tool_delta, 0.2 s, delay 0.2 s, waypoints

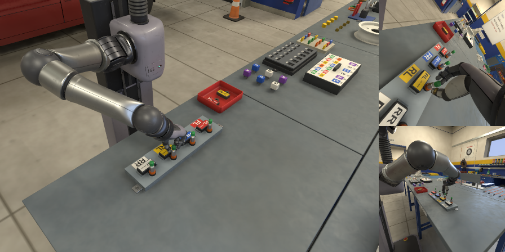R -23 601 556, -1 100 -1, 72 1 70, 18, tips 12 24 105, 21 55 106, 5 55 105, -9 36 48. Base. Camera 1524, 3 68 74, 100 -4 0

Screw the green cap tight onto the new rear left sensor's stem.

R499500499499499433504t500498500i499501499m500501500r500499504 B501501500
